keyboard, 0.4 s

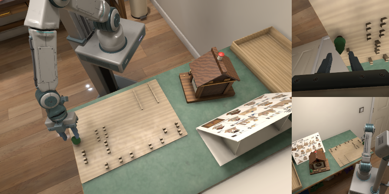R -374 748 234, 6 93 -37, 99 0 15, 42. Base. Camera 841, -5 87 49, 100 6 0

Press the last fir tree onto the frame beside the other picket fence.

> d1 f22
